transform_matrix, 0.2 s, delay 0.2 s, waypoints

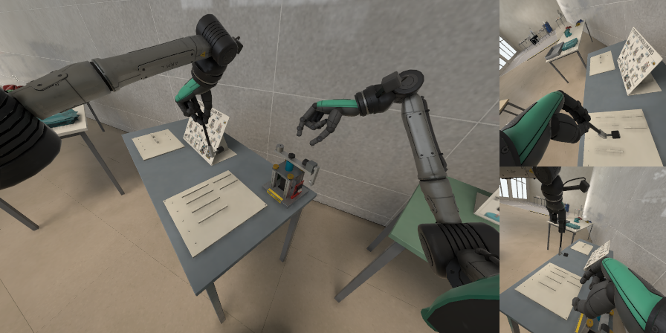R 499 -263 1151, -3 48 -88, 81 53 25, 17, tips 15 24 124, 15 70 126, 7 43 74, -10 40 66, -22 39 59. L 613 20 1174, 13 -10 -99, -60 -80 0, 0, tips 16 -43 123, 24 -55 126, 6 -51 124, -10 -43 56, -22 -42 51. Base. Head -12 34. Camera 118 -15 1373, 77 -17 -62, -20 -98 2
right matrix: -0.583 0.812 -0.035 0.499 0.704 0.527 0.476 -0.263 0.405 0.253 -0.879 1.151; gripper: 0.017; thumb: 0.015 0.024 0.124; index: 0.015 0.070 0.126; middle: 0.007 0.043 0.074; ring: -0.010 0.040 0.066; little: -0.022 0.039 0.059
left matrix: 0.786 -0.605 0.129 0.613 -0.596 -0.796 -0.103 0.020 0.165 0.004 -0.986 1.174; gripper: 0.000; thumb: 0.016 -0.043 0.123; index: 0.024 -0.055 0.126; middle: 0.006 -0.051 0.124; ring: -0.010 -0.043 0.056; little: -0.022 -0.042 0.051
base: 0.000 0.000 0.000
head: -0.202 0.599

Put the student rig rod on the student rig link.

right matrix: -0.585 0.810 -0.030 0.497 0.701 0.524 0.483 -0.265 0.407 0.262 -0.875 1.152; ring: -0.010 0.040 0.065; little: -0.021 0.039 0.059
left matrix: 0.790 -0.596 0.141 0.611 -0.589 -0.803 -0.093 0.018 0.169 -0.010 -0.986 1.175; thumb: 0.016 -0.047 0.122; index: 0.022 -0.051 0.124; middle: 0.006 -0.050 0.123; ring: -0.010 -0.043 0.057; little: -0.022 -0.041 0.052
base: 0.001 0.001 0.003
